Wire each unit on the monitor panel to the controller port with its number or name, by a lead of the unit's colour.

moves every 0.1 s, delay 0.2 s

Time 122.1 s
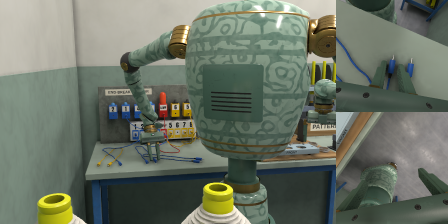C509 R660582565499600500590501456110e689522499 L486610598516587452405500469024e460496599

L500499500500500500475
hold
hold
hold
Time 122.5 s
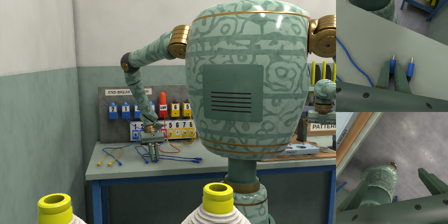C509 R660582565499600500590501456110e689522499 L486610598516587453405500469012e460497599

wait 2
L500500499
Le496504494
Le493507490
Le492507488
Le493506489
Le495506491
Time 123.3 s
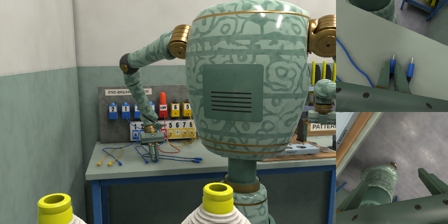C509 R660582565499600500590501456110e689522499 L486610598516587452405500469011e459498597

Le496506492
Le496507492
Le496507491
Le496508491
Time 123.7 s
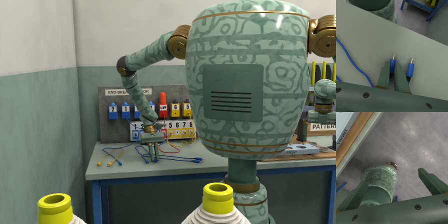C509 R660582565499600500590501456110e689522499 L486610598516587452405500469011e457501592

Le496508490
Le496509489
Le496509488
Le497510488
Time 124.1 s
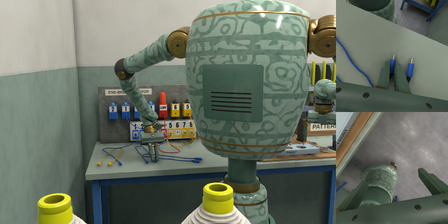C509 R659582565499600500590501456110e689523499 L486610598516587452405500469011e455504588

L501500500e497511487
Le498512486
Le498513484
Le499517482
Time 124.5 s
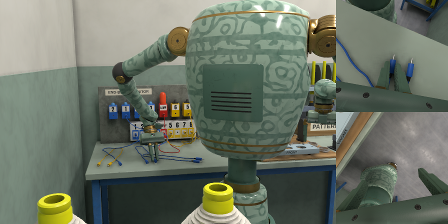C509 R660582565499600500590501456110e689522499 L486610598516587453405500469011e453508583

Le501519480
Le503520479
Le505523478
Le508525478
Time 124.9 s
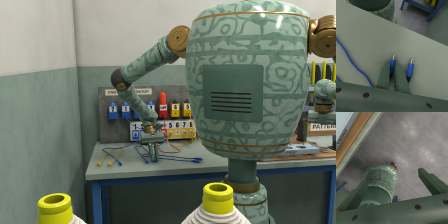C509 R660582565499600500590501456110e689522499 L486610598516587453405500469011e453514575

Le510524479
L501491500e504511486
L501480502500499501500e494494497
L502471508500489501500e487482501
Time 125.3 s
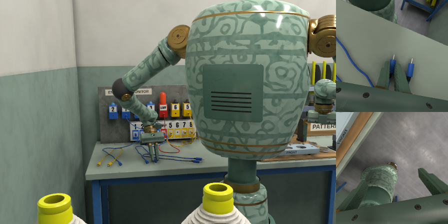C509 R660582565499600500590501456110e689522499 L486610598516587453405500469011e456524566

L505468513500476500500
L506472516500468499500
L505479516500464499500
L505485516500463499500
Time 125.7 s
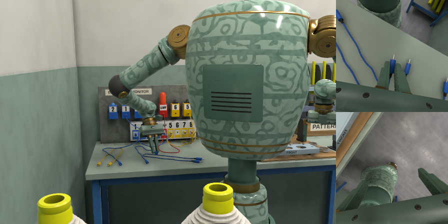C509 R660582565499600500590501456110e689523499 L487599601522587457412499453011e452519564

L504488516500463500500
L504490517500464500500e497501480
L503492517500464500500
L503493517501464500500
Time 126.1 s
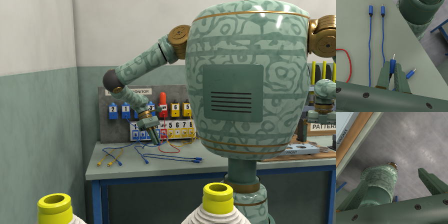C509 R660582565499600500590501456110e689523499 L489592608542587474449500414011e448514558

L502494518501464500500
L502495519501464500500e505510478
L502495519500464500500e508513479
L502496520500463500500
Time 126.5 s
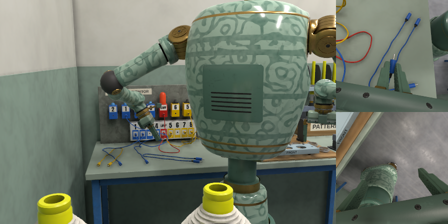C509 R660582565499600500590501456110e689523499 L490588616550587500500500400011e448515549

L501497521501463500500
L500498521501464500500
L500498522501464500500e512517493
L500499524500463500500e517523497
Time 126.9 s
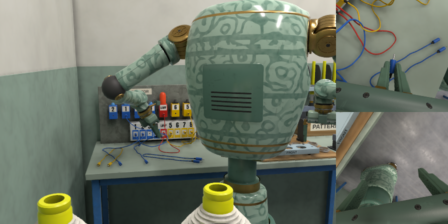C509 R660582565499600500590501456110e689522499 L490587625542587526552500414011e451520542

L499500526500463500500e522528502
L498501528500463501500e527531509
L497503531500464501500e532533516
L497507538501465500500
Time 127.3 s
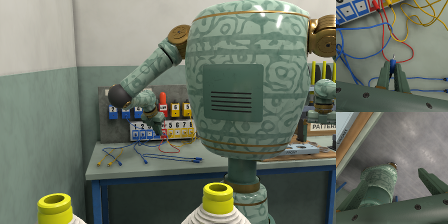C509 R660582565499600500590501456110e689522499 L490587635523587544589500454011e458529541

L496511545501468500500
L496514549500477501500
L496517549500488501500
L495515540500495500500
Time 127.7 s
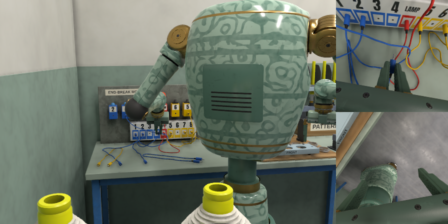C509 R660582565499600500590501456110e689522499 L488589651499586551600500503011e473543553

L496511527
L497506513
L499502504
hold
